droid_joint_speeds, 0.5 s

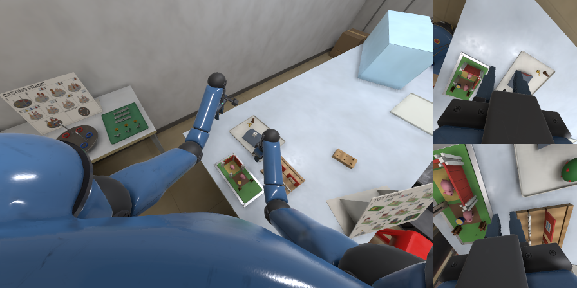R joints -9 15 89 0 -104 -37, 523 -142 123, 0 1 -100, 72 -69 -1, 20. L joints -8 39 81 0 -113 79, 653 130 294, 12 -2 -99, 94 -33 12, 36. Torso joints 731. Base. Camera 98 15 893, 51 12 -85, 23 -97 0

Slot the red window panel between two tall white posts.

[0.51, 0.06, -0.23, 0.00, 0.16, -0.49, 0.79, 0.00, 0.00, 0.00, 0.00, 0.00, 0.00, 0.61, 0.000, 0.000, 0.000, 0.000]
